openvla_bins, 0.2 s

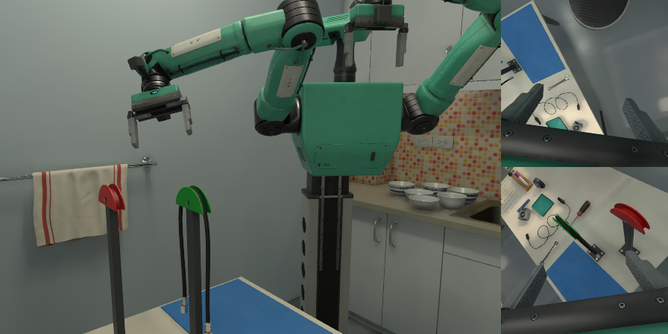R -195 -70 807, 22 83 -52, -97 24 -1, 110. L 289 -247 854, 1 99 16, 100 -2 7, 110. Camera 499, 0 -99 -15

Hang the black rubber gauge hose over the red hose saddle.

128 139 122 104 110 125 255 128 128 129 128 128 128 255
